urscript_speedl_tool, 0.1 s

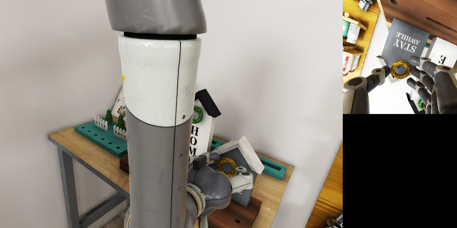R 163 325 448, 58 19 79, -80 30 52, 47, tips 0 -34 175, 30 29 177, 0 36 178, -30 29 177. Base. Camera 492, 3 38 93, 100 -8 0

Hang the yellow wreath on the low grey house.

speedl(in_tool([0.003, -0.004, 0.021, 0.00, 0.00, 0.00]), a=5)
rq_move(202)
set_thumb([0.000, -0.011, 0.011])
set_index([0.000, 0.000, 0.000])
set_middle([0.000, 0.022, 0.005])
set_ring([0.000, 0.000, 0.000])
set_base([0.000, 0.000, 0.00])
